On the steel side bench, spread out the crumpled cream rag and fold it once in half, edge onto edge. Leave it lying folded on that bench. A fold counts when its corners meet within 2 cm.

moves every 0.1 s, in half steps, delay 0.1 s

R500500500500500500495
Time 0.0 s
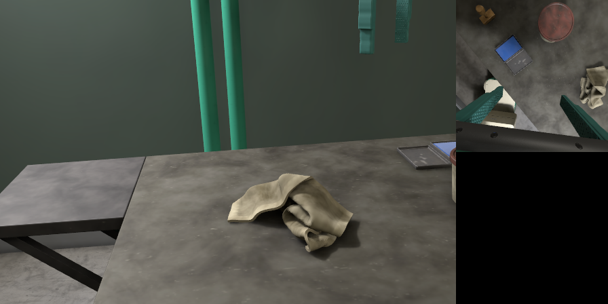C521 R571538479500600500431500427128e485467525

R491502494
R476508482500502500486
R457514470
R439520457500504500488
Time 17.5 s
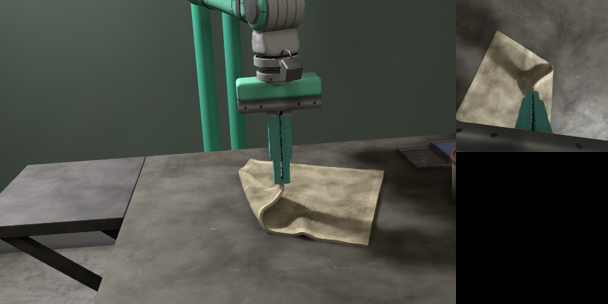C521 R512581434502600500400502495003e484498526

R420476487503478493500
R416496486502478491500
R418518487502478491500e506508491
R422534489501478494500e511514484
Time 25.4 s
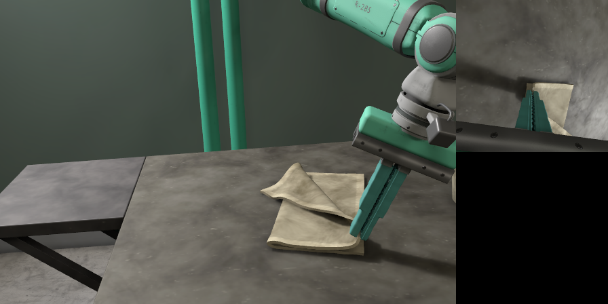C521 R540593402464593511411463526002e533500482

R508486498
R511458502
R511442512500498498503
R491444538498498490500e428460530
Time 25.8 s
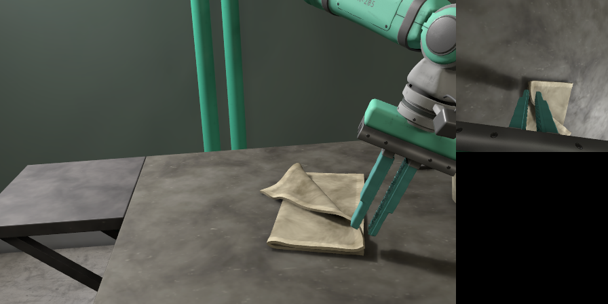C521 R542588402464593510411463525017e533499482

R470454567497498484503e391464556
R458462586499498482500e378474575
R458468590499498482504e386482583
R456470588499500482500e394486592
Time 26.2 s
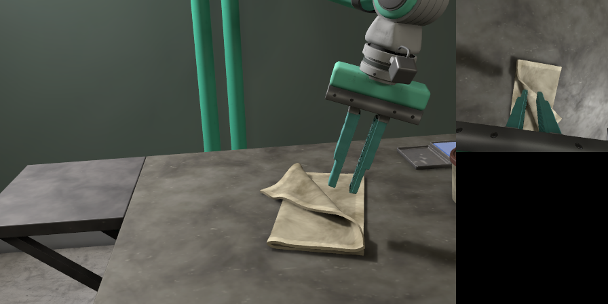C521 R536578417474596507407473524024e512491494

R456472588498498480503e403490596
R456470590498498480500e410492603
R456470590499498482503e419494605
R456472586497498482500e429498607
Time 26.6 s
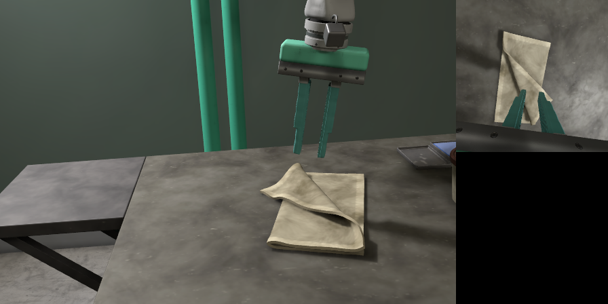C521 R525570439489599502403489523030e486488521

R459474583497498482500e439500606
R466476568499498486500
R477484547500500490500
R488492525
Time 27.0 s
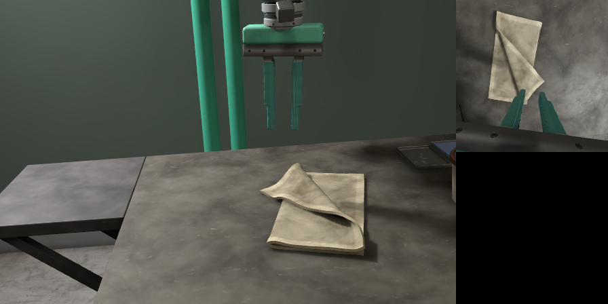C521 R519566453498600500402498522030e477488538

R498498509502500498500
hold
hold
R493520495500496500500
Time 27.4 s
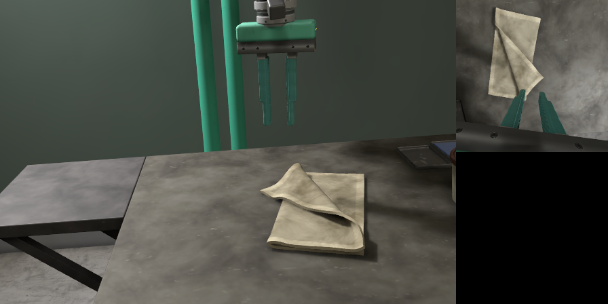C521 R518565455500600500403500522030e476488543

R484542493500492500500
R477562488500490500500e504530497
R471576485500488500500e505536495
R473582487500488500500e506542497
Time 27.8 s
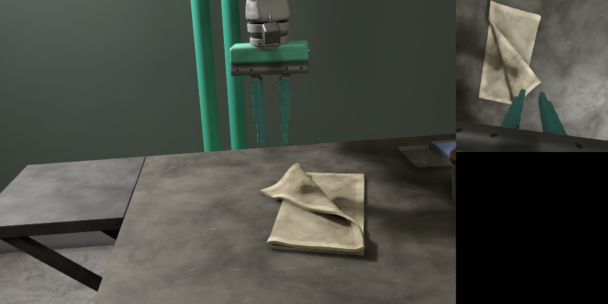C521 R514576453500600500401500516030e476493542

R478578490498490502500e507540497
R486566492498492502500e507534497
R493556495e506530499
R498542500e504524499
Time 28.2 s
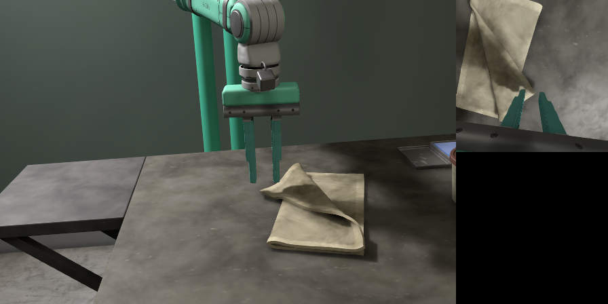C521 R510592452500600500400500509030e478501541

R502528500e502516502
R500514500
R498508500
R498508500500500500469
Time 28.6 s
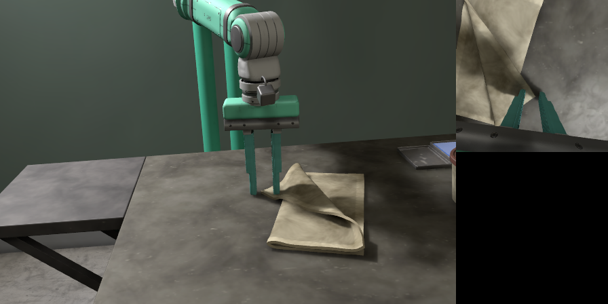C521 R510597451500600500400500509031e478505541

hold
hold
hold
hold
hold
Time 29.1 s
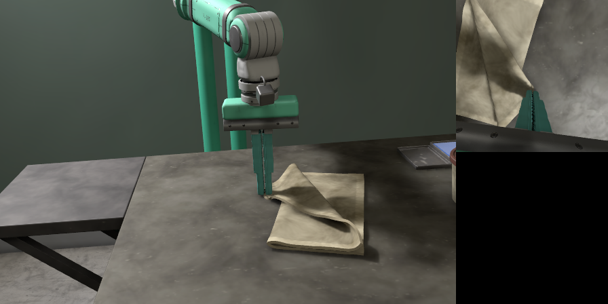C521 R510597451501600500400501509002e478505541

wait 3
R505488503500496502500
R515466503500492502500
R527444503500486502500
R536428505498480502500e496452491
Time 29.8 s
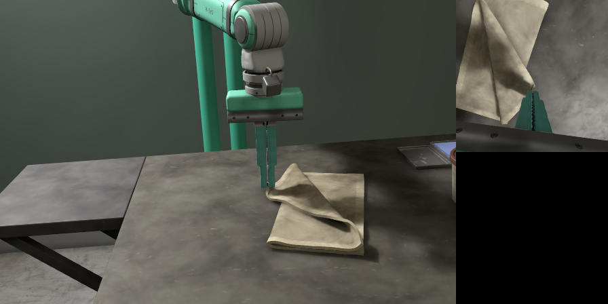C521 R513590452499600500400499503002e478501540

R546426507497474507500
R558434507496470511500
R571452509495464515500
R582470511494460520500
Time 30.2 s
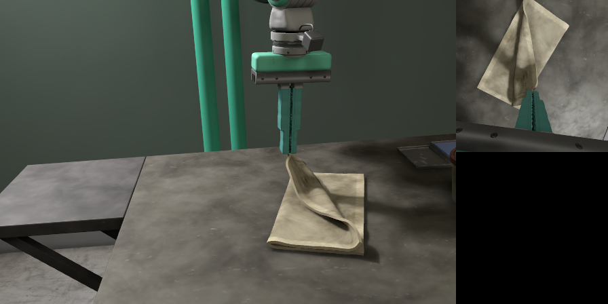C521 R525576453491599495402490480002e478491537

R587494510496460521500e528474444
R582512511498464519500e533486439
R565520510499472515500e531498449
R546518507498482511500e523502463
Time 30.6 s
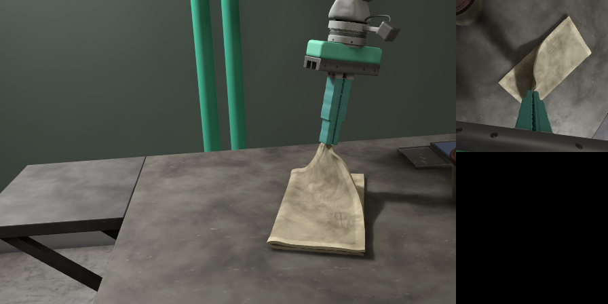C521 R543577455479597488414476456002e485488524

R523510504499490504500
R506502501
hold
hold
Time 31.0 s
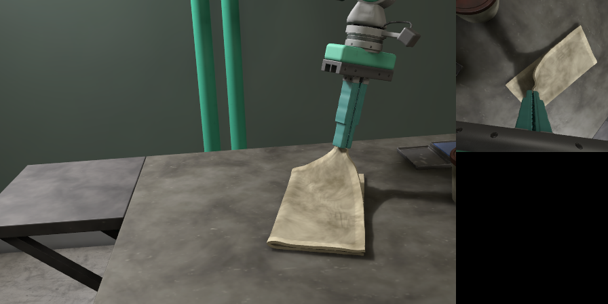C521 R546578456478597487416474452002e486488522

R511512506499500504500
R523526514497500507500
R528536517497500507500
R530542517497500505500
